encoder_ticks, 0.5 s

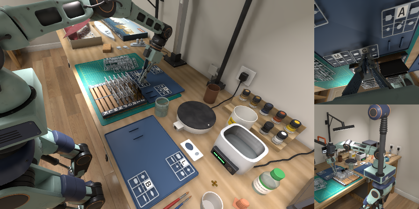R joints -23 78 -19 43 25 88 8, 556 193 829, -45 0 -89, 0 -100 0, 3. Torso joints 399. Base. Camera 208 -489 1338, 42 60 -68, 85 -52 6
1782,2933,1832,2538,2333,3048,2134,3,399,0,0,2048

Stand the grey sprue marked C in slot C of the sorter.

1779,2847,1830,2566,2316,3109,2140,0,399,0,0,2048
